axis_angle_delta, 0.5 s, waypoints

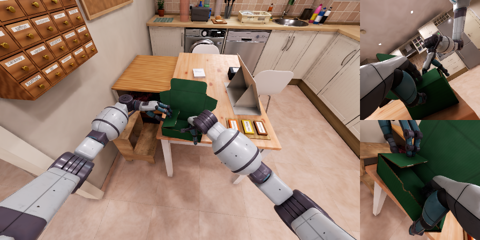R 688 -40 765, -3 -5 -100, 97 22 -4, 102, tips 21 -3 154, 29 119 155, 6 120 155. L 756 132 827, -4 -73 -68, 4 68 -73, 40, tips 21 -28 153, 30 -88 154, 6 -88 154. Base. Head 4 48. Camera 199 6 1425, 67 5 -74, 7 -100 0

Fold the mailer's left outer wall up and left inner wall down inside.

right position: -0.2 0.0 -1.3; rotation: -0.08 0.99 0.08 2.9; gripper: 10.1; thumb: 0.0 0.1 -0.1; index: 0.1 0.0 0.0; middle: 0.1 0.0 0.2
left position: 0.0 -1.1 -1.1; rotation: 1.00 -0.05 0.02 20.5; gripper: 3.3; thumb: 0.1 -0.5 0.0; index: 0.0 0.3 0.0; middle: 0.0 0.1 0.0
head: 0.1 0.0
